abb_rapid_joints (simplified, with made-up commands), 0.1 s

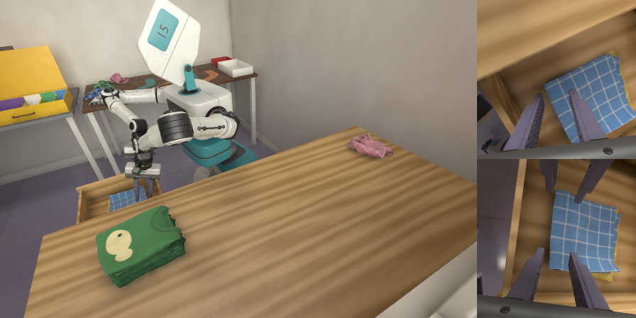R joints 97 31 -103 130 -115 67 27, 387 -21 753, 33 27 -91, 93 -24 26, 40. L joints 120 27 -126 123 -94 54 156, 416 92 750, 26 -7 -96, 85 -46 26, 40. Torso joints 194. Base. Camera 504 933 1450, -47 -66 -59, -78 62 -6
T_ROB_R: MoveAbsJ [96.5,31.0,-103.1,129.6,-114.9,67.0,26.7], v10, fine, tool0;
T_ROB_R: g_MoveTo 39.8;
T_ROB_L: MoveAbsJ [120.0,26.6,-126.1,122.7,-94.4,54.2,155.9], v10, fine, tool0;
T_ROB_L: g_MoveTo 40.2;
Set_torso [194.1];
Set_base [0.0,0.0,0.0];

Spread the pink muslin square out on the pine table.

T_ROB_R: MoveAbsJ [99.7,31.2,-100.3,130.9,-109.6,68.6,26.7], v150, fine, tool0;
T_ROB_R: g_MoveTo 42.8;
T_ROB_L: MoveAbsJ [123.6,28.1,-124.2,124.4,-89.7,56.3,154.0], v150, fine, tool0;
Set_torso [196.0];
